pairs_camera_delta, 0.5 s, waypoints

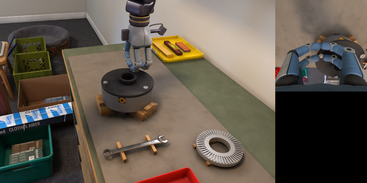R -3 -77 788, -5 82 57, 38 54 -75, 0, tips 18 -7 131, 18 6 131, -18 12 131, -18 -12 131. Base. Camera 483, 4 -83 -56

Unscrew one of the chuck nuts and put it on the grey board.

position x=-14 y=-7 z=+8 rotation rx=+2.5 ry=-47.2 rz=-32.4 thumb thumb_x=+0 thumb_y=+0 thumb_z=-2 index index_x=+0 index_y=-2 index_z=-3 middle middle_x=+0 middle_y=-5 middle_z=-3 ring ring_x=+0 ring_y=+4 ring_z=-2 | base forward=+0 left=+0 turn_left=+0.0
